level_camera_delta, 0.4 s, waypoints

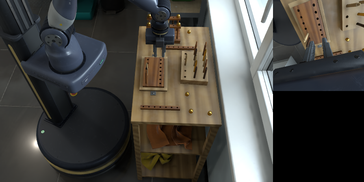R 64 836 814, 0 100 0, 100 0 -6, 22. Base. Camera 992, -3 80 60, 100 4 0

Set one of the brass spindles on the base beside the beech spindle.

R664527504 B500500500
